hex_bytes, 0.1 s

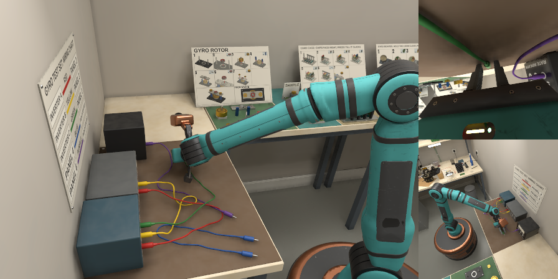R -70 648 951, -23 62 75, -96 0 -29, 26. Base. Camera 663, 2 51 86, 100 -4 0

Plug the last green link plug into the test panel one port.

800800800800800800FFF800800800
